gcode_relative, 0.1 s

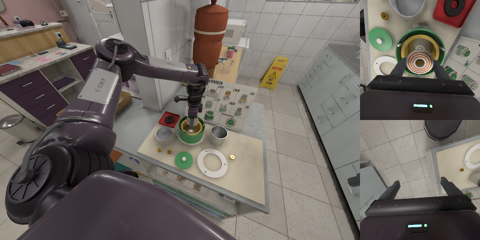R 459 -353 336, 0 0 -100, 0 100 0, 110. L 552 244 167, 0 0 -100, 92 40 0, 70. Base. Head 34 48. Camera 123 43 689, 55 37 -74, 55 -83 0

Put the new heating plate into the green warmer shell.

T2 G91 G1 X-0.1 Y-0.7 Z-2.0 A0.0 B0.0 C0.0 S65.3
